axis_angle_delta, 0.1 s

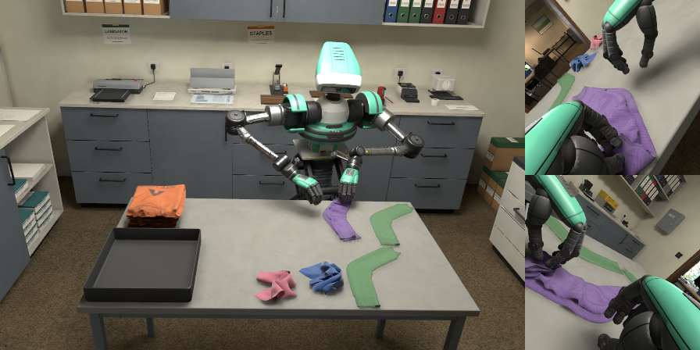R 490 -228 55, 28 25 -93, 68 63 38, 20, tips 15 29 124, 21 65 125, 4 65 125, -13 65 122, -28 68 110. L 451 -77 35, 12 -10 -99, -79 60 -16, 7, tips 15 -36 124, 21 -58 125, 4 -59 125, -13 -57 122, -28 -59 110. Base. Camera 2092 -903 1012, -87 23 -44, 25 97 3

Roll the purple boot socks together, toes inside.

right gripper: 2.1; thumb: 0.0 0.0 0.0; index: 0.0 0.0 0.0; middle: 0.0 0.0 0.0; ring: 0.0 0.1 0.0; little: 0.0 0.0 0.0
left position: 0.0 0.0 0.0; rotation: 0.61 0.79 0.00 7.6; gripper: 0.8; thumb: 0.0 0.1 0.0; index: 0.0 0.0 0.0; middle: 0.0 0.0 0.0; ring: 0.0 -0.2 0.0; little: 0.0 -0.2 0.0
base: 0.0 0.0 0.0
